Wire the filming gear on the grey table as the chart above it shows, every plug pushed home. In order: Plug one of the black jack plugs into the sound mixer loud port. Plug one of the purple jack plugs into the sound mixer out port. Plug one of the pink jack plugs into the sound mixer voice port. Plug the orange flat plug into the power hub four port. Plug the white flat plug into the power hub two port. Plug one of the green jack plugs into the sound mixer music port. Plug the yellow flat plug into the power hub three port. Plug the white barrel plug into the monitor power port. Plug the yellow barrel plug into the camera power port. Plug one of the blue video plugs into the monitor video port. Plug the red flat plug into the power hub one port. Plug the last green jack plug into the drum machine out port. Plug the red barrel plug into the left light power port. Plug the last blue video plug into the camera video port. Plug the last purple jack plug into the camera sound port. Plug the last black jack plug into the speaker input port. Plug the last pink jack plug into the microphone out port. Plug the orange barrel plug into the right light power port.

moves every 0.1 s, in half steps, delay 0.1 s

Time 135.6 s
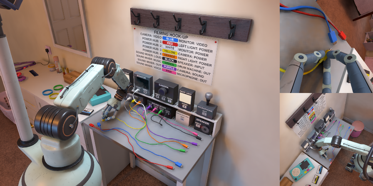C530 R433711530442571460422465551006t500488646i507504644m489509646e449606496

R500498500i496497498
R500490500
R500480500t500506497i499500500m508491495
R500472500t500505498i501501501m506492496
R500468500
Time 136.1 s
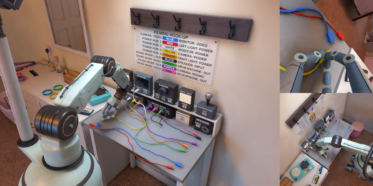C530 R433708530442571460422465551004t500488645i504502642m489508646e449604496

R500472500
R500484500m506492496
hold
R500500500
Ri499499499
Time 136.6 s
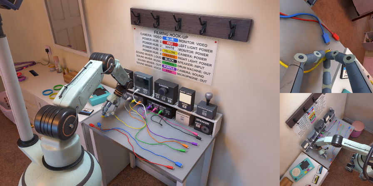C530 R433703530442571460422465551005t500488646i505503643m489508646e449600495

R503500500499502502500t500504498i502501501m503494498
R508498499497508500500
R518494496496518499500
R529490495494528501500
R535490494493532499500m504494497
R538490494490534500500
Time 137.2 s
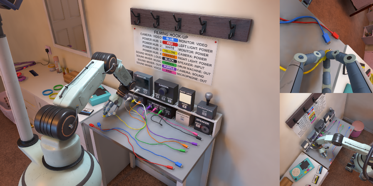C530 R437702529437569465429466562007t500488646i507504644m488508646e453599493

R538490494492536501500
R536490493492536501500
R536488493492534501500
R536488493490534503500
R538490494490534503500
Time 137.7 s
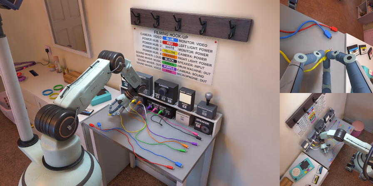C530 R446699528428567481451472583007t500488646i507504644m488508646e462595486

R536490493490534503500
R536490493490536503500
R535490494492536504500
R538488494492534504500
R536488493492534504500
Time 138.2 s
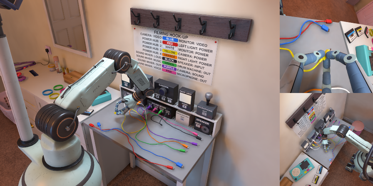C530 R457696527423564502486480597007t500488646i507504644m488508646e470591479

R536490493492536504500
R536490493494534505500
R536490493492534507500
R535490494492534507500
R535488494492536507500
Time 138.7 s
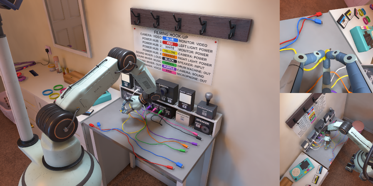C530 R467693526424561523519488597007t500488646i507504644m488508646e476588472

R536488493492534507500
R535490491494534508500
R535490494495536506500
R535488494495534506500
R536490493495534509500
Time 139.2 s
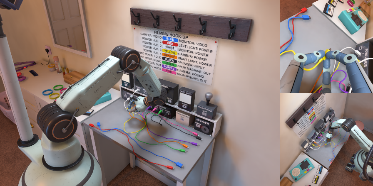C530 R477690525431558543551496586007t500488646i507504644m488508646e480583465

R533490493495534509500
R536488493495536509500
R535488494495536509500
R535490494497534510500
R535490494498534509500
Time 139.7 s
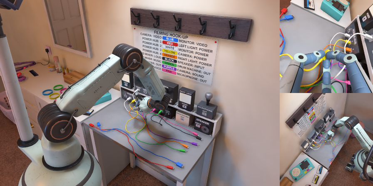C530 R488687523444555562577505564007t500488646i507504644m488508646e483579458

R533490493498534509500
R533488493497534510500
R535488494499534512500
R535490494500534510500
R535490494500536510500
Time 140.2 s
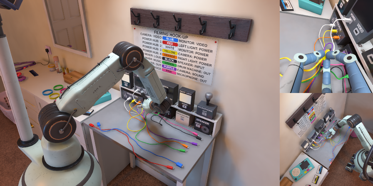C530 R498683522462552576592515536007t500488646i507504644m488508646e484576453

R535488494500536510500
R535488494500534510500
R534488496503534510500
R535490494503534510500
R535490494503534510500
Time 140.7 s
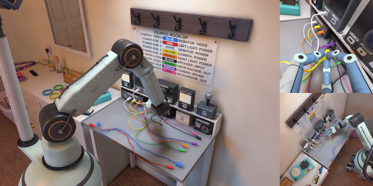C530 R508680521484549586597525504007t500488646i507504644m488508646e483572449

R535488497503534510500
R537490501503534510500
R542496515504528508500
R540502526504520505500
R533506529
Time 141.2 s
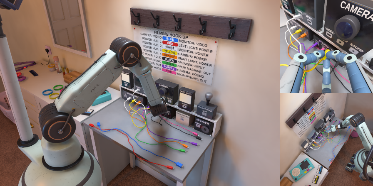C530 R519678521506546589591534476007t500488646i507504644m488508646e482570449

R523508523500504500500
R510504513
hold
R500500500
hold
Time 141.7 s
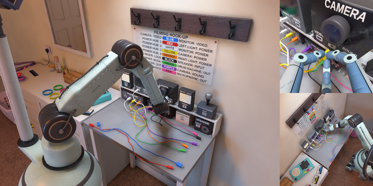C530 R525679526510546588589535472007t500488646i507504644m488508646e483573451

hold
R502496504497498498500
R504494505494498495500
R502494507494496495500
R502494507494496495500
R505498506
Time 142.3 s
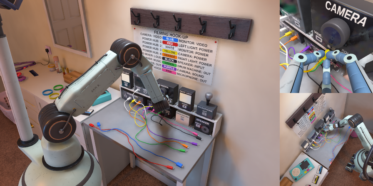C530 R525678527510548587591532473007t500488646i507504644m488508646e482572452

R504504505498500499500
R502506504
R502504504
R502500504
R504498505
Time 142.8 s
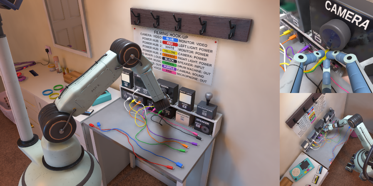C530 R526679529510550586591530473007t500488646i507504644m488508646e482573452

R505498506t500505497i499499499
R507500508t500507497i498499499m506493497
Ri497498498m507493496
Rt500508497i496498498m509492495
Rt500509496i495497497m511491494
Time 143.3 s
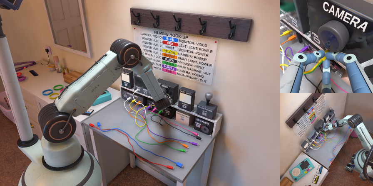C530 R527678529510550586591530473005t500488646i505503643m487507646e482573453

Rt500510495i495497497m512491493
Rt500512494i494496496m514489491
R501500506t500515492i491494493m518487488
R502498507t500516491i490494492m519486487
R504498508
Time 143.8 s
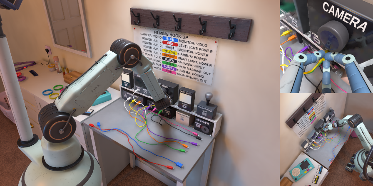C530 R527678529510550586591530472002t500489646i502501641m488507646e482573453

R507500511i492495494
R507502513
R507502513i493495495
R507502513
R507500513
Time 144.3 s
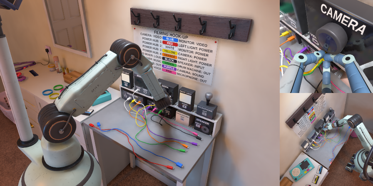C530 R528678530510550586591530473001t500489646i501501640m488507646e482573453

hold
R509502512
Ri494496496
R500502503500500500500
hold
hold
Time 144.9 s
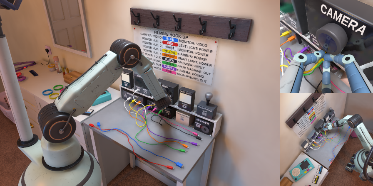C530 R528678530509550586591530473001t500488646i501501640m488507646e482573453

hold
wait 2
R500502503501500498500t500512494i496497497m513490492
R499502502t500504498i499499499m504497498
Rt500499500i501501500m499500500
R499500502t500497500i503502500m497501500
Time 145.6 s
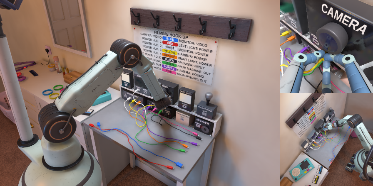C530 R527678530510550586592529473002t500488646i501501640m488507646e482573453

Rt500495500i507504501m496502500
R497498498t500491500i512507504m493504500
R488494486i513507505m493503500
R478488473t500496500i510506504m497502500
R468482463i507503503m499500500
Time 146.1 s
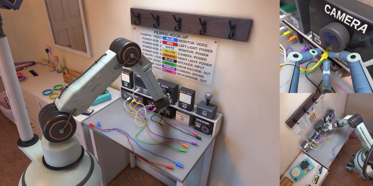C530 R526677528510550586592529473024t500478646i513508644m481511646e481572452

R459482455498498499500i505502502
R444490459498492493500
R428504469496484489500t500500501
R418516482492478484500
R413524491492474481500
